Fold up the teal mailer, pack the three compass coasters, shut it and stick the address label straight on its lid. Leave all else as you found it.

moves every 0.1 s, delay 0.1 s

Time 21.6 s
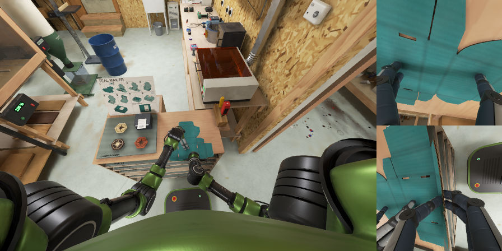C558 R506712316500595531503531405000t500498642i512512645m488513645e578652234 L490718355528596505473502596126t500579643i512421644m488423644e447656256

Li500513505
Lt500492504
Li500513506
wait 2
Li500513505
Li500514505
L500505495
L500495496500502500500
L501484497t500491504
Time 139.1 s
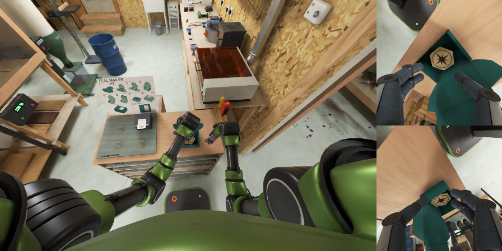C558 R533690344457590499457479412043t500469645i512530646m488530646e552657246 L494682350514599503436507577055t500536646i512464647m488464647e457653265

L485457503507534487500t500497499i500502499m500502499
L485458507507534487500t500493499i500505499m500505499
L488466506506528489500t500499500i500501500m500501500
L492479504504518493500t500495500i500505500m500505500
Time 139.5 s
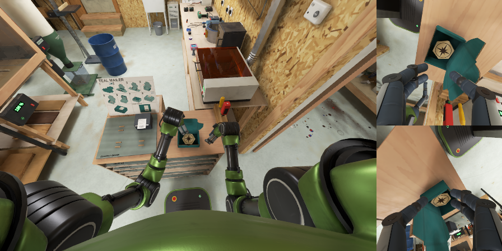C558 R533690344457590499457479412043t500469645i512530646m488530646e552657246 L490668352530595502471507596039t500527645i512471646m488472646e451654263

Lt500501500i500502500m500501500
Lt500497500i500502500m500502500
L500499499t500501500m500500501
L500499499
R499499503501501500500 L500498502
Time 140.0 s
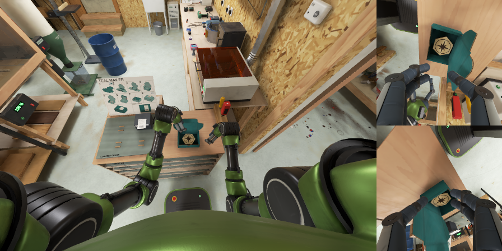C558 R533690344458591499457479412043t500469645i512530646m488530646e552657246 L489665352534594501482506598034t500525645i512474646m488474647e449654264

R495499520510505502500t500501500i500499500m500499500 L504493516502502503500
R491498540519509505500t500500501i500500501m500500501 L507486532503505505500m500500499
R488498556527511507500t500504500i500497500m500497500 L511481545505507508500
R488498559528512507500t500501500i500499500m500499500 L511482547505507508500
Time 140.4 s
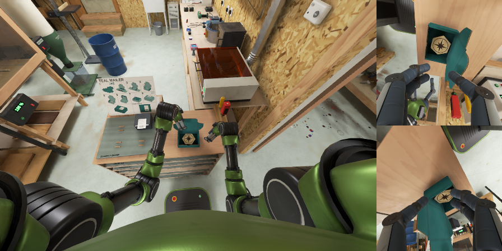C558 R532690350456589508454485413043t500470645i512529647m488530647e552657246 L490663357532595501484504599035t500527645i512474646m488474647e451653268

R490498543522509505500m500499500 L508496534504505506500
L504512516t500497500i500504500m500504500
R497497506 L501528503t500495499i500504499m500504499
L500536497t500498500i500502500m500502500
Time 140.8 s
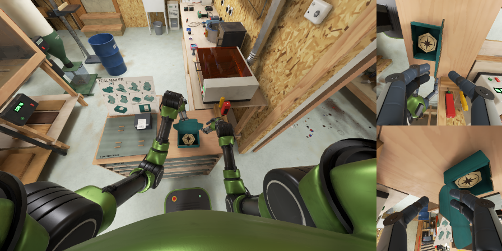C558 R528689366453581535445504417040t500471646i512528647m488528647e552657246 L492661369525597503491499600034t500526645i512475646m488475646e455648278

L499541496t500496500i500504500m500504500
L499542497t500493501i500508501m500508501
L499539498t500496500i500502500m500502500
L500534498t500494498i500505499m500505499
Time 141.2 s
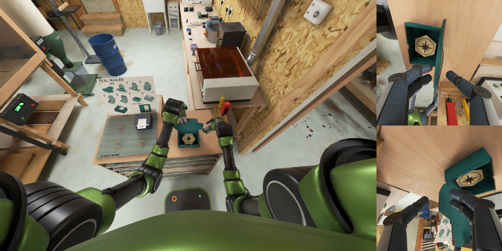C558 R528689367453580536444505417040t500471646i512528647m488528647e552657247 L493673369525597504491499600024t500521645i512480646m488480646e454651274

L500524498t500497500i500504500m500503500
L500516498t500497501m500504501
L499508498t500498501i500504500m500504500
Lt500496500i500505500m500505500
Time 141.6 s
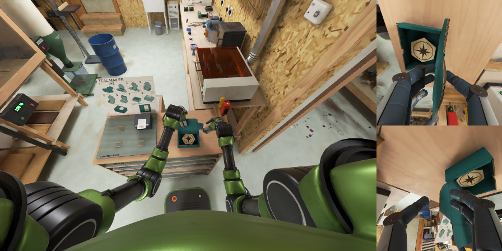C558 R528689367453580536444505417040t500471646i512528647m488528647e552657246 L493683369525597504491499600014t500516645i512485647m488484647e452652270

Lt500495500i500505500m500505500
Li500505500m500505500
L500499499t500496500i500505500m500505500
R498499499 Lt500495500i500505500m500505500
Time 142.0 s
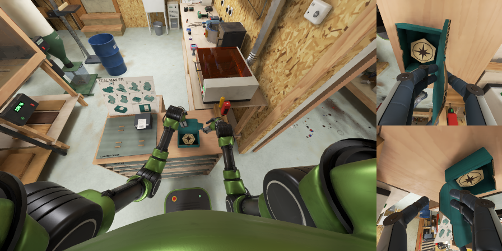C558 R528689367453580536444505417040t500471646i512528647m488528647e552657246 L493684369525597504491498600004t500511645i512490647m488489647e452652270

R491499499 Li500505500m500501500
R483499498 L500500499t500492496i500506497m500507497
R480500498 L500506499t500484490i500513493m500514493
R481500497 L500511499t500477485i500518489m500520489
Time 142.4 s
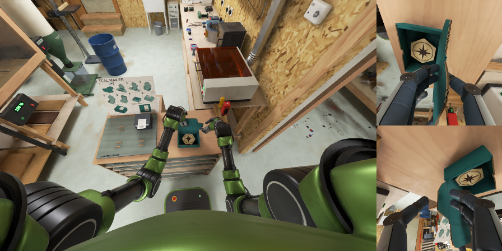C558 R526689367453580536444505417040t500471646i512528647m488528647e552657247 L493684369525597504491498600000t500509646i512493647m488491647e452652270

L500511498t500478487m500519490
R493499498 Li500517492m500518491
hold
hold
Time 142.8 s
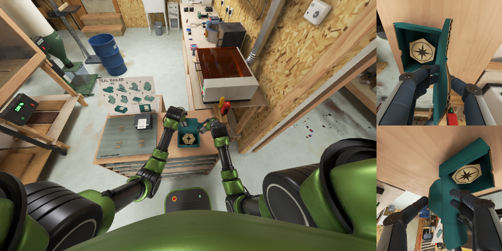C558 R521689367453580536444505417040t500471646i512528647m488528647e553657248 L493685369525597505491498600000t500507644i512494645m488493645e452652271

hold
L499509498
hold
R500499497
